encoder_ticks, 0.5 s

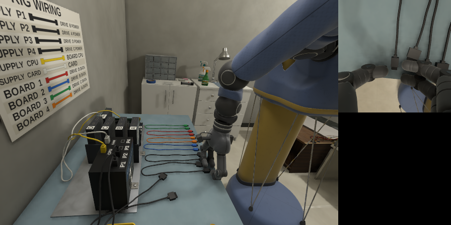R joints 115 21 124 125 42 -7 -51, 365 -684 806, 6 -5 -100, -100 -5 -5, 25, tips 0 -24 159, 15 23 160, -15 23 160. Torso joints 684. Base. Camera 787 -902 1231, -91 9 -41, 7 100 7
3356,2290,3461,3475,2529,1965,1469,25,0,-24,159,15,23,160,-15,23,160,684,0,0,2048

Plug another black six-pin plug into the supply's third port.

3352,2307,3447,3444,2537,1984,1469,25,0,-24,159,15,23,161,-15,23,161,684,0,0,2048
